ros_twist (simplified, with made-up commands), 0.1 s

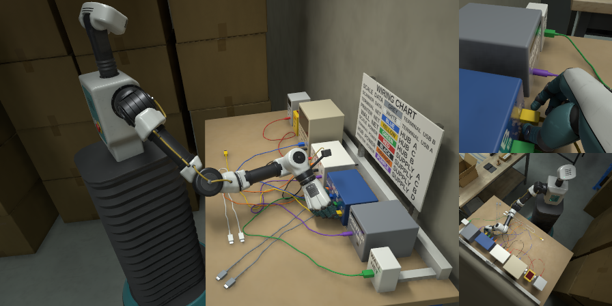R 444 -668 886, 46 -32 -83, -59 -80 -2, 11, tips 14 29 124, 15 65 126, 6 44 72, -10 40 65, -21 39 58. Base. Camera -231 -1164 1658, 43 73 -53, 82 -56 -10

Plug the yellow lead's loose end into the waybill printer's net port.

twist: {linear: {x: -0.018, y: 0.013, z: 0.057}, angular: {x: 0.00, y: 0.00, z: 0.00}}
gripper: {position: 0.014}
thumb: {thumb_x: 0.005, thumb_y: -0.032, thumb_z: -0.002}
index: {index_x: 0.001, index_y: 0.034, index_z: 0.001}
middle: {middle_x: 0.003, middle_y: 0.006, middle_z: 0.011}
ring: {ring_x: 0.000, ring_y: 0.000, ring_z: 0.000}
little: {little_x: 0.000, little_y: 0.000, little_z: 0.000}
cmd_vel: {linear: {x: 0.000, y: 0.000}, angular: {z: 0.00}}
